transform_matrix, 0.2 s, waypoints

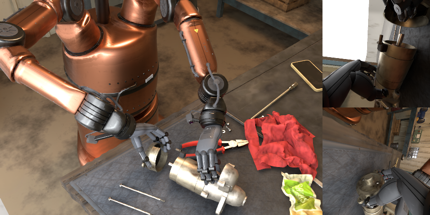R 593 -228 49, 65 9 -76, -31 94 -16, 60, tips 11 4 106, 19 83 106, 2 70 106, -11 74 102. L 734 -160 63, 60 -11 -79, -31 88 -35, 49, tips 11 -10 104, 16 -74 105, 3 -69 106, -10 -65 102. Camera 1033 -566 750, -56 46 -69, 63 78 0
right matrix: -0.695 -0.314 0.646 0.593 -0.341 0.936 0.088 -0.228 -0.633 -0.160 -0.758 0.049; gripper: 0.060; thumb: 0.011 0.004 0.106; index: 0.019 0.083 0.106; middle: 0.002 0.070 0.106; ring: -0.011 0.074 0.102
left matrix: -0.735 -0.308 0.604 0.734 -0.457 0.883 -0.107 -0.160 -0.501 -0.355 -0.790 0.063; gripper: 0.049; thumb: 0.011 -0.010 0.104; index: 0.016 -0.074 0.105; middle: 0.003 -0.069 0.106; ring: -0.010 -0.065 0.102

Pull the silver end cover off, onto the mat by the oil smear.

right matrix: -0.732 -0.285 0.619 0.596 -0.245 0.958 0.152 -0.238 -0.636 -0.040 -0.771 0.048; gripper: 0.045; thumb: 0.014 0.031 0.103; index: 0.016 0.068 0.107; middle: 0.004 0.064 0.105; ring: -0.011 0.072 0.102
left matrix: -0.736 -0.307 0.603 0.714 -0.456 0.884 -0.106 -0.151 -0.500 -0.353 -0.791 0.093; gripper: 0.058; thumb: 0.010 -0.004 0.104; index: 0.016 -0.076 0.105; middle: 0.003 -0.074 0.105; ring: -0.010 -0.072 0.102
